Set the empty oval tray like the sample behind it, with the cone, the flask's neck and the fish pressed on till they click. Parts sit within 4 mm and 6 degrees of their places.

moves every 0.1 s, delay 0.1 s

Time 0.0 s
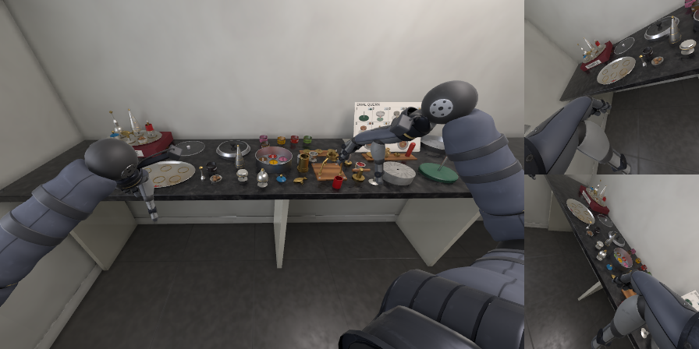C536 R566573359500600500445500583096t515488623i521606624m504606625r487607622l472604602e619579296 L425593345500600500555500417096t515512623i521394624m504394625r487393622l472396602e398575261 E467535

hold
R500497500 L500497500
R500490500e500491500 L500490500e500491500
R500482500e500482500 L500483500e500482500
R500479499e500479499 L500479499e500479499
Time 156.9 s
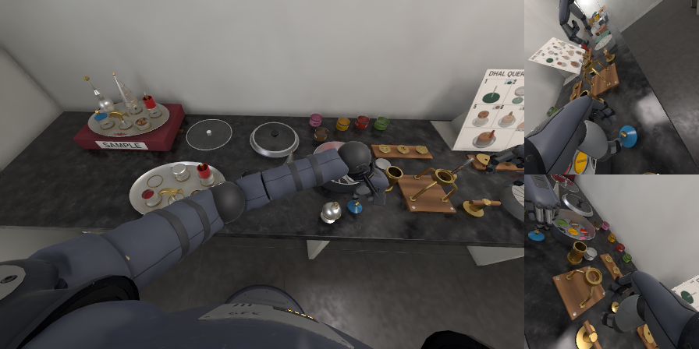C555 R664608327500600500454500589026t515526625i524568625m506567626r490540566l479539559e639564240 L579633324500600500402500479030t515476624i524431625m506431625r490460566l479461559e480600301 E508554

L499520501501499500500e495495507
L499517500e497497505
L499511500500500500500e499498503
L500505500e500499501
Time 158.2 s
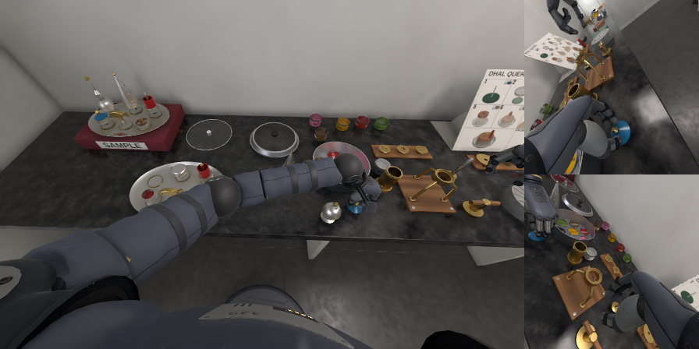C555 R664608327500600500454500589026t515526625i524568625m506567626r490540566l479539559e639564240 L579642325500600500402500478018t515470624i524436625m506438625r490460566l479461559e477598304 E508554

Lt500497500i500505500m500505500
Lt500496500i500505500m500505500
Lt500496500i500505500m500505500
Lt500496500i500505500m500506500
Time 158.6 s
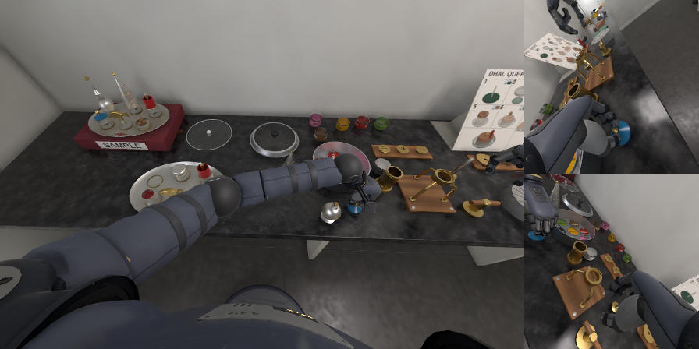C555 R664608327500600500454500589026t515526625i524568625m506567626r490540566l479539559e639564240 L579642325500600500402500478009t515467624i524442625m506444626r490460566l479461559e477598304 E508554

Lt500498499i499501499m500501499
Lt500494498i499502499m500502498r500500498l500500499
L499495500t501492498r500500497l500500497
L499485500i499504499m499504498r500500497e497488510
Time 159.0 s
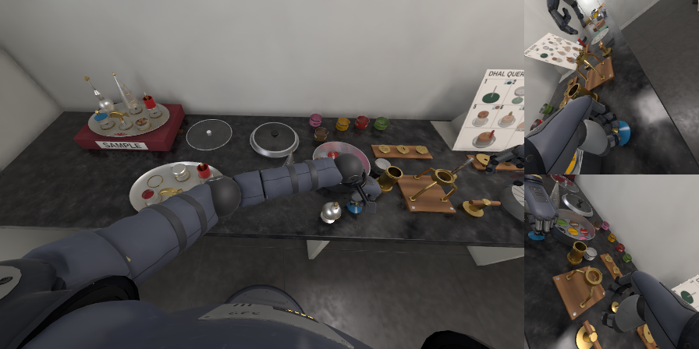C555 R664608327500600500454500589026t515526625i524568625m506567626r490540566l479539559e639564240 L579642325500600500402500478007t515466624i524443626m507445625r490460565l479461559e477597304 E508554

L495472502500497500500t500494499m499503499r500500497l501500497e492476520
L488462505500493500500t500496499i499504499r500500497e485466527
L482456507500490500500m500502499l500499498e481458530
L479453509500489500500t501494498r500499498e480452529
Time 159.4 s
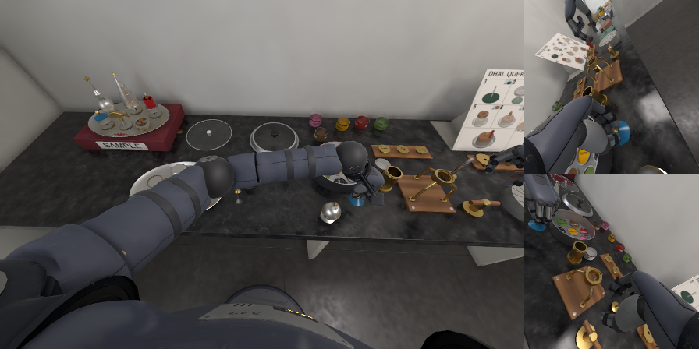C555 R664608327500600500454500589026t515526625i524568625m506567626r490540566l479539559e639564240 L576629326500600501404501472007t515466625i524443626m506446625r490460561l479461555e473589312 E508554

L474455510499488500500t501492498i499505499m500504499l500499499e477451525
L468461511499485500500i499505498r500499498l500499498e472463518
L461471512499483500500e467479512
L455483513499482501500r500499498
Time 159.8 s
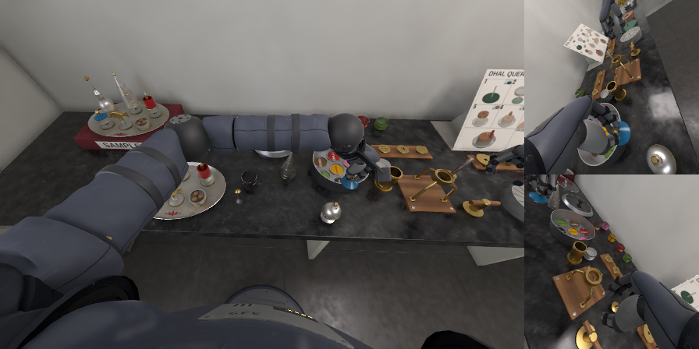C554 R664608327500600500454500589026t515526625i524568625m506567626r490540566l479539559e639564240 L561610331501600500413501450006t515466625i524443626m506447626r490459559l479459553e459568323 E508554

L452491515500482501500
L451497515500482500500
L450500515500482500500
L450500513500482501500
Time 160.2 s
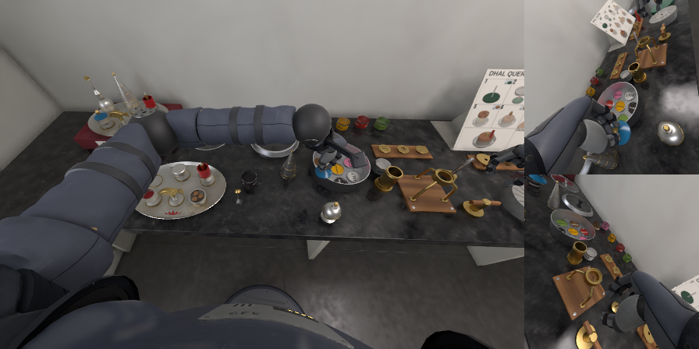C555 R664607327500600500454500589026t515526625i524568625m506567626r490540566l479539559e639564240 L540608337501600501430501429006t515466625i524443625m506447626r490458558l479459553e442568324 E508554

L451500512500482501500e463499496
L451500510500482500500e463499494
L450500508499482500500e463499492
L450500507499482501500e465499491
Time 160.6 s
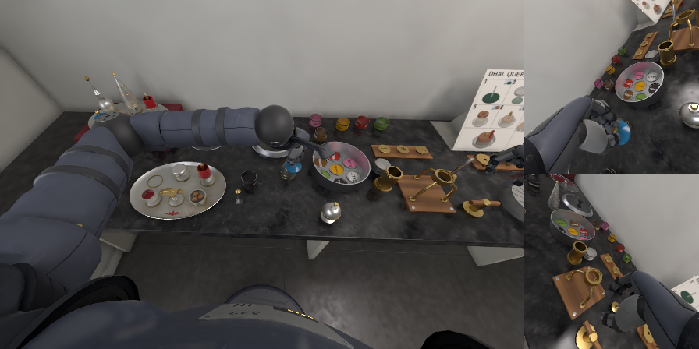C555 R664608327500600500454500589026t515526625i524568625m506567626r490540566l479539559e639564240 L519608341501600500452501412006t515466625i524443625m506447626r490458558l479459553e425569321 E508554

L450500506500482501500e465500489
L451500505500482500500e466500487
L451500504500482500500e468497486
L450500503500482501500
